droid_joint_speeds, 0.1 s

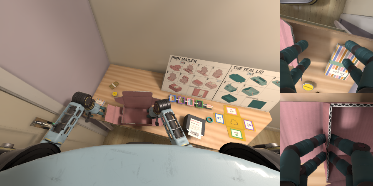R joints -11 -3 -18 97 1 -81 -73, 352 -86 49, 8 15 -99, 1 99 15, 0, tips 19 -6 128, 19 7 129, -19 7 131, -19 -6 130. L joints -10 31 -11 106 28 -89 -73, 351 291 90, 0 -1 -100, 2 100 -1, 60, tips 19 38 131, 19 -38 131, -19 -38 131, -19 38 131. Torso joints 872. Base. Head 0 60. Camera 119 2 775, 50 0 -87, 0 -100 0

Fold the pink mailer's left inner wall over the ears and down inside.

[0.00, 0.00, 0.00, 0.00, 0.00, 0.00, 0.00, 1.00, 0.000, 0.000, 0.000, 0.000, 0.000, 0.000, 0.000, 0.000, 0.000, 0.000, 0.000, 0.000, 0.02, -0.12, 0.00, 0.21, 0.22, -0.14, 0.08, 0.46, 0.000, 0.000, 0.000, 0.000, 0.000, 0.000, 0.000, 0.000, 0.000, 0.000, 0.000, 0.000, 0.000, 0.000, 0.000, 0.00, 0.00, 0.00]
